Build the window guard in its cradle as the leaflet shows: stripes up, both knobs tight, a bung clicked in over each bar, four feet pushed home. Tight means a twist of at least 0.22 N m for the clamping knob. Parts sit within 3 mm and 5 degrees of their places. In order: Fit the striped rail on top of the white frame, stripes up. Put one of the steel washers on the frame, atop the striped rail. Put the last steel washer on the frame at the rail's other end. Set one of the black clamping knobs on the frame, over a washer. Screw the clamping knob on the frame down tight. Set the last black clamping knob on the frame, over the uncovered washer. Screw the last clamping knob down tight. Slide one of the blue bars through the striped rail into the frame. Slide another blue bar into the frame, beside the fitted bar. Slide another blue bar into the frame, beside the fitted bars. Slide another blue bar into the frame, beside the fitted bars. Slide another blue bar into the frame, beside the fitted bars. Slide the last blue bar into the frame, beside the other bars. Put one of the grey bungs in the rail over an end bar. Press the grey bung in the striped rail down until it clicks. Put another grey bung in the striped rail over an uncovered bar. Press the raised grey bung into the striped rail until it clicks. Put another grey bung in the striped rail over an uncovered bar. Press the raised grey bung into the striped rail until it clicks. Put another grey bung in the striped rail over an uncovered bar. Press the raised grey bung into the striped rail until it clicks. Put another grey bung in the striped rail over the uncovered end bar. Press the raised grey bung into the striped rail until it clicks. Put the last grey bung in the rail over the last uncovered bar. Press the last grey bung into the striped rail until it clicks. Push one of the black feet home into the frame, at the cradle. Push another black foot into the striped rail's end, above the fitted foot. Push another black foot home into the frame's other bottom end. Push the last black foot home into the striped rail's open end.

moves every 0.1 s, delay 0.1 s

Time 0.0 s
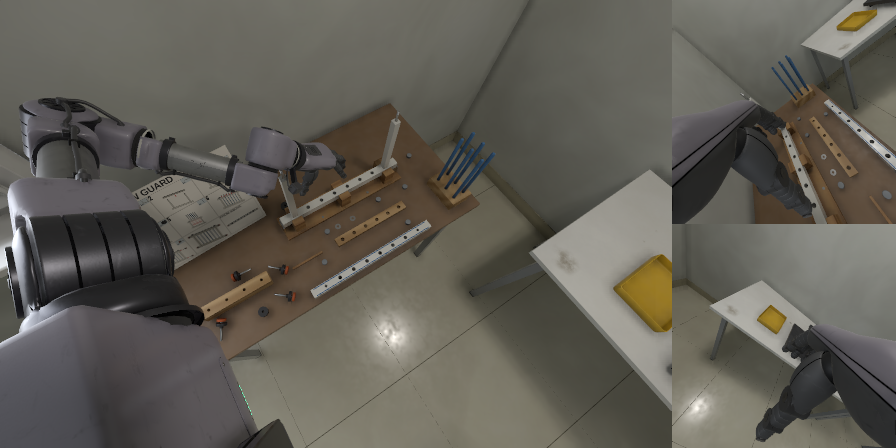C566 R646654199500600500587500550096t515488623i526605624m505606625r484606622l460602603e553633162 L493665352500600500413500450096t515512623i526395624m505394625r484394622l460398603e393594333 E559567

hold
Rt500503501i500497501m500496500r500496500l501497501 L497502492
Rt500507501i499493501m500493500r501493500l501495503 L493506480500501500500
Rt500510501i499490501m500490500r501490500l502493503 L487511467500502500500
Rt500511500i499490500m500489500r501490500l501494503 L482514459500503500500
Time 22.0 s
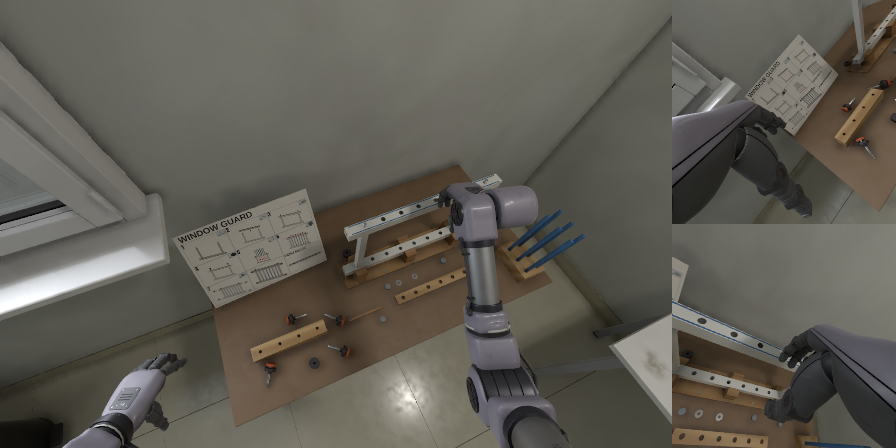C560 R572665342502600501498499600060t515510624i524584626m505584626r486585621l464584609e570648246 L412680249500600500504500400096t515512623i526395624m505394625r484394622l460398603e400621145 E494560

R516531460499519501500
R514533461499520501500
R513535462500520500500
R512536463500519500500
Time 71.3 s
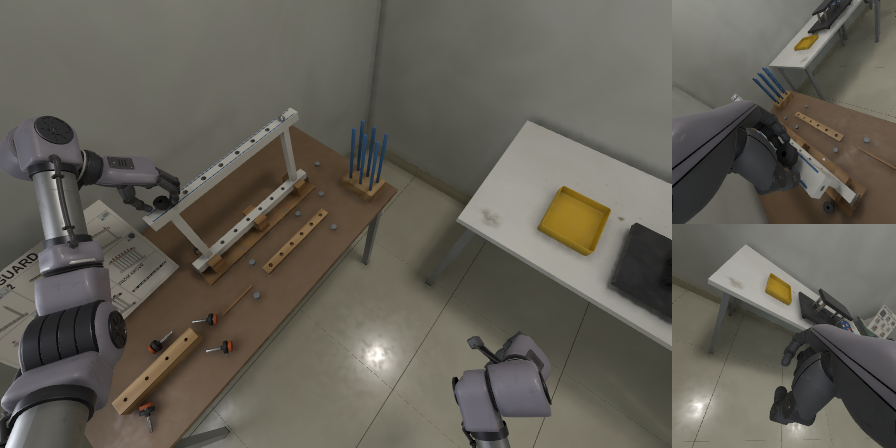C561 R595680267500600500584500554017t515524609i523569610m505544574r489540566l473537560e576647173 L402640338500600499427499431041t515481624i523425625m505425625r489460566l473462559e416615254 E494560

L501501500500445499500
L502501501500442500500
L501501501500444500500
L501500501500443500500
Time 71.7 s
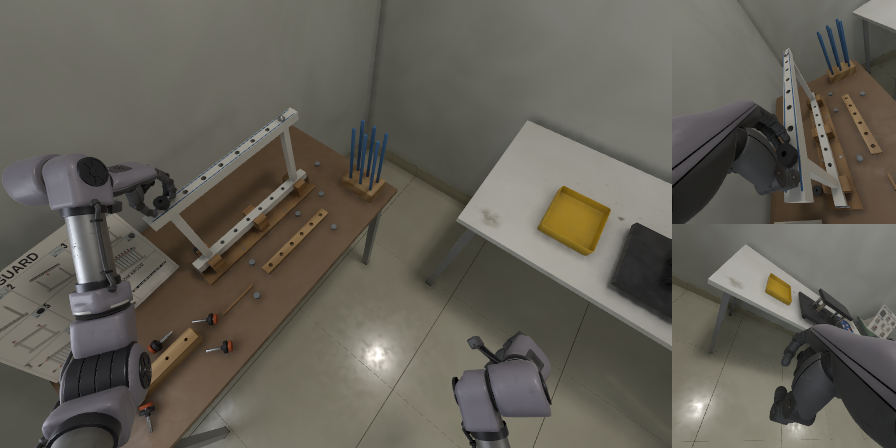C561 R595680266500600500584500554017t515524609i523569610m505544574r489540566l473537560e576648173 L402640337501600499487499401041t515481624i523425625m505425625r489460566l473462559e425629247 E494560

L501500501500442500500
L501500501500443501500
L501501502499442501500
L500500502499442501500
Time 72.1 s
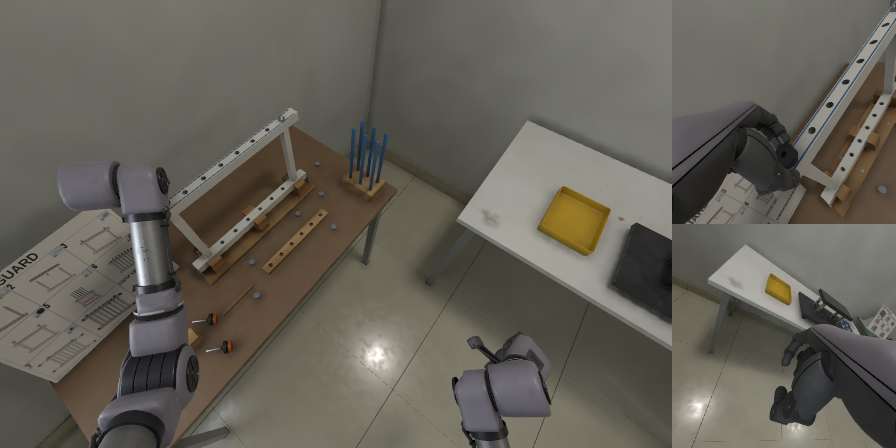C561 R595680267500600500584500554017t515524609i523569610m505544574r489540566l473537560e576648173 L402640338502600501563500422041t515481624i523425625m505425625r489460566l473462559e441630252 E494560

L500500502499442500500
L500500501498444500500t500499500i500501500m500501500
L500500501498444500500t500496500i500504500m500504500
L500500501498444500500t500495500
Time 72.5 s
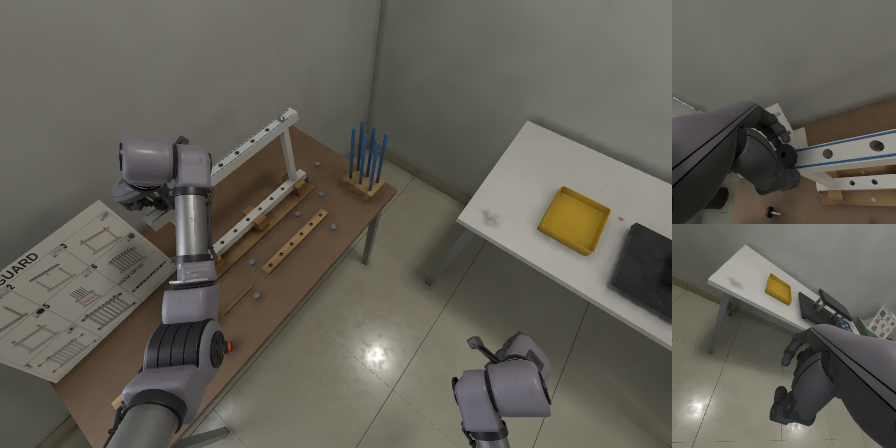C561 R595680266500600500584500554017t515524609i523569610m505544574r489540566l473537560e576648172 L402640338502600502600498502039t515480624i523426625m505427625r489460566l473462559e447617263 E494560

L500499500499460501500i500504500m500504500
L500499499499482501500t500496500i500504500m500504500
Lt500496500i500504500m500505500
Li500504500m500505500
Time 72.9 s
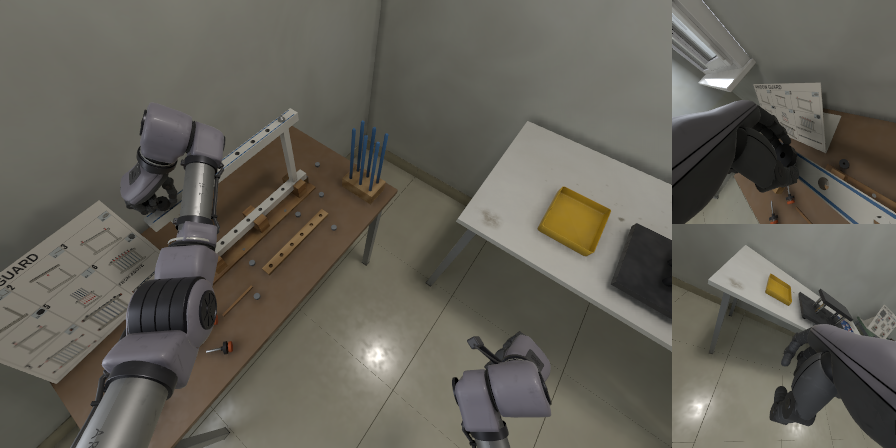C561 R595680266500600500584500554017t515524609i523569610m505544574r489540566l473537560e576648172 L402640338500600501593499537029t515475624i522431625m505431625r489460566l473462559e447605269 E494560

Lt500499500i500501500m500501500
L500500500t501488497i500506499m500506498r500500499l500500499
Lt502476493i499511497m500511496r500500497l500500497
L500500500500515500500t503469489i499515496m500514494
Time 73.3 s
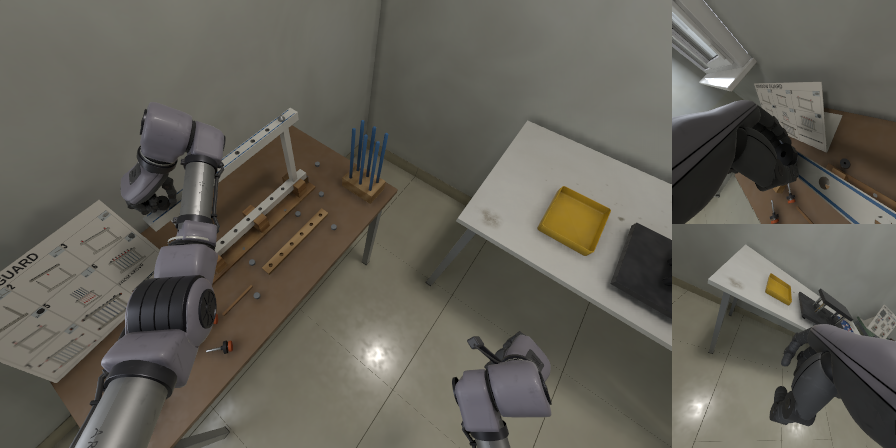C561 R595680266500600500584500554017t515524609i523569610m505544574r489540566l473537560e576648172 L402640338501600501593499537026t515474624i522433625m505433625r489460565l473462558e447605269 E494560

L500500500500536500500t503471489i499514495m500514494r500500497
L501500499500551501500t504470489i499517495m500516494r500500497l500500498
L501499499501555501500l500500498
L500499500501555501500r500500497l500500498
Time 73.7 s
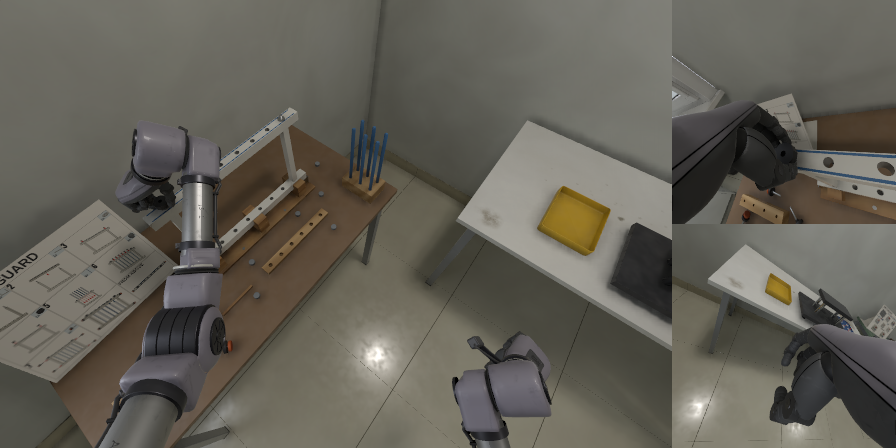C561 R595680266500600500584500554017t515524609i523569610m505544574r489540566l473537560e576647173 L402640338501600501595499468025t515473624i522433625m505433625r489460560l473462555e447622259 E494560

L500499500501554501500r500499497l500499498
L500499500500555501500
L500499500500555500500r500499498l500499498
L500499500500556500500
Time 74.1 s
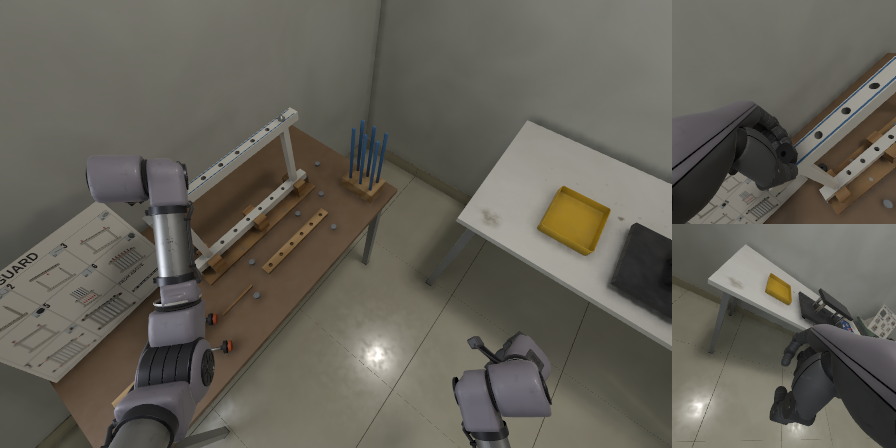C561 R595680266500600500584500554017t515524609i523569610m505544574r489540566l473537560e577647173 L402640338500600500545500411025t515473624i522433625m505433625r488458557l472461553e438631250 E494560

L500499500501556500500r500499498l500499498
L500499500501555500500
L499499500500554499500
L499499500500555499500
